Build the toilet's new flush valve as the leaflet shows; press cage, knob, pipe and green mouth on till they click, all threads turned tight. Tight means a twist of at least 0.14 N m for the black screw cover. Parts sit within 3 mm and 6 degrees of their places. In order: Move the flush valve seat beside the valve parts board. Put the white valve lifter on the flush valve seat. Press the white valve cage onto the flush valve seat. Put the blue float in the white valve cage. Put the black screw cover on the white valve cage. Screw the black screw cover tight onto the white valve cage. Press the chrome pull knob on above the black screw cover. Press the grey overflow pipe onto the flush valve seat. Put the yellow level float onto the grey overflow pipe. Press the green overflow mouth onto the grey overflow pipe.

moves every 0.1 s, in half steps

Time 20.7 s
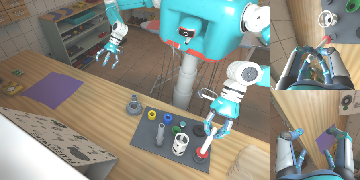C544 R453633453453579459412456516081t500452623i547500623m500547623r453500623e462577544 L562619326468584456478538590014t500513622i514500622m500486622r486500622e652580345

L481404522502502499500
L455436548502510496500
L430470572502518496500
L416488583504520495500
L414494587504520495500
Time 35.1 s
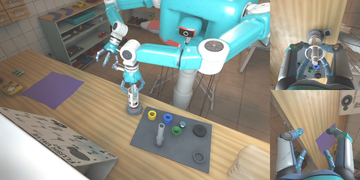C544 R453633453454579459412456516081t500452623i547500623m500547623r453500623e462577544 L495634394500600500475500597045t500528623i529500623m500470623r470500623e564575373

Li478502491m497523491r523502491
Li478502491m497523491r523502491
Li478502491m497523491r523502491
L502500503i478502491m497523491r523502491
L503506505i478502491m497523491r523502491e501512502
L502512503i478502491m497523491r523502491e502518503
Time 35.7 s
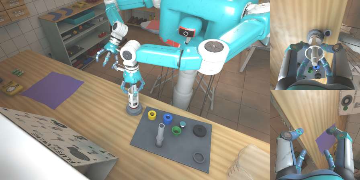C544 R453633453453579459412456516081t500452623i547500623m500547623r453500623e462577544 L495635394500600500475500597045t500528623i529500623m500470623r470500623e564576373

L501514502i478502491m497523491r523502491e502514503
L503516501i478502491m497523491r523502491
L503514501i478502491m497523491r523502491
L501508502i478502491m497523491r523502491
Li478502491m497523491r523502491
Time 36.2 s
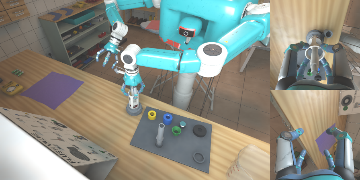C544 R453633453453579459412456516081t500452623i547500623m500547623r453500623e462577544 L495639395500600500475500597045t500528623i529500623m500470623r470500623e564579373

Li478502491m496523491r523502491
Li478502491m496523491r523502491
Lt500481492i474502488m496527488r527502488
L501506502t500476488i467502482m497534482r534502482
L501510502t500475488i467502482m497535482r535502481
L503514501i466502482m497535482r535502481
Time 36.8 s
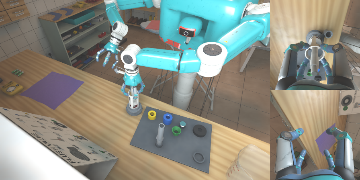C544 R453633453453579459412456516081t500452623i547500623m500547623r453500623e462577544 L495639395500600500475500597044t500528622i529500622m500470623r471500622e564579374

L503520501t500474487i465501481m497536481r536501480
L503524501i465501480m497536480r536501479
L502528499i464500479m500537479r536500480
hold
Lt500473486i463500478m500538478r537500479
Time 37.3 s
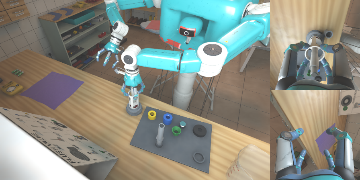C544 R454633454453578459412456516081t500452623i547500623m500547623r453500623e462577544 L495640395499600499475500597044t500528622i528500622m500470622r471500622e564579374

L501518502i462500477m500539477r538500478
L503508501t500473485
L501500502
L501494502
L501490502t500472485i462500476m500540476r539500477
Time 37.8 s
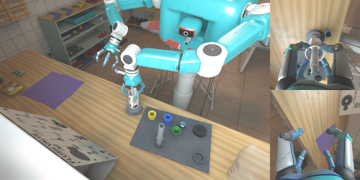C544 R453633453454579459412456516081t500452623i547500623m500547623r453500623e462577544 L495640395500600500475500597044t500528622i528500622m500470622r471500622e564579373

L501486502
hold
hold
hold
L503502501
L503506501
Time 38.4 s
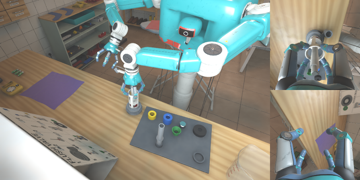C544 R453633453453579459412456516081t500452623i547500623m500547623r453500623e462577544 L495639395500600500475500597044t500528622i528500622m500470622r471500622e564578373

L501504502
L501500502
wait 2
Lt500485494i478500491m500522491r522500491
L501496502t500499500i499500500m500501500r501500500
Lt500501500i501500500m500499500r499500500
L501494502t500502500i502500500m500498500r498500500
Lt500503500i503500500m500497500r497500500
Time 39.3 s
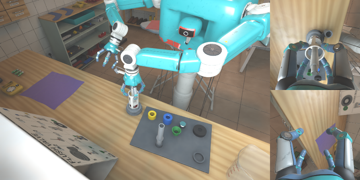C544 R453633453454579459412456516081t500452623i547500623m500547623r453500623e462577544 L495639395500600500475500597050t500531623i531500623m500467623r468500623e564579373

L503490501t500508500i508500500m500493500r493500500
L503472501t500514500i513500500m500488500r487500500
L501448502r489500500
L501418502
L507398500500498500500
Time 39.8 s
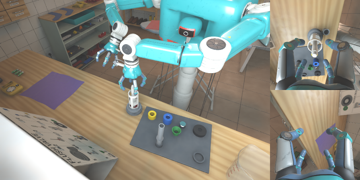C544 R453633453454579459412456516081t500452623i547500623m500547623r453500623e462577544 L495626395500600500474500597075t500545623i544500623m500456623r456500623e564573372

L533404485500484500500i502500500
L562428471500470500500
L588460455500458500500
L600486449500452500500
L604498447502450499500
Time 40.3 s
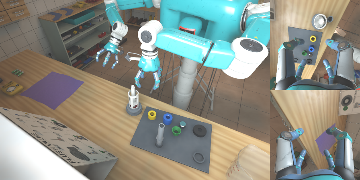C544 R453633453454579459412456516081t500452623i547500623m500547623r453500623e462577544 L515613384499600499443500582076t500545623i545500623m500455623r455500623e579567356

L602500448502450499500e592514443
L599506450502448499500e593516452
L586516456502452499500e584516464
L561534470500468500500
L532554484
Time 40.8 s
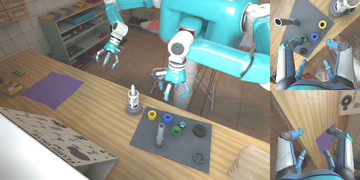C544 R453633453453579459412456516081t500452623i547500623m500547623r453500623e462577544 L536619372499600500416499555076t500545623i545500623m500455623r455500623e602571344

L513564494499498498500
L503568498
L500568500
L501568502
L501566502
